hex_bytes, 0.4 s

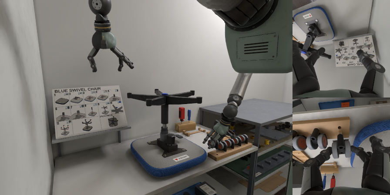R 439 458 951, -17 94 31, -89 0 -46, 42, tips 0 -30 144, 23 78 145, 0 29 146, -23 77 145. L -165 -13 678, -4 93 36, -99 2 -14, 86, tips 0 52 145, 23 -103 129, 0 -51 147, -23 -103 129. Base. Camera 568, 0 17 99, 100 2 0

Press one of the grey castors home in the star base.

52982E4217F9969837C888008008008008008008008008008008008007FF7FB7FE800800800533800800800800800800800800800800800800800800800
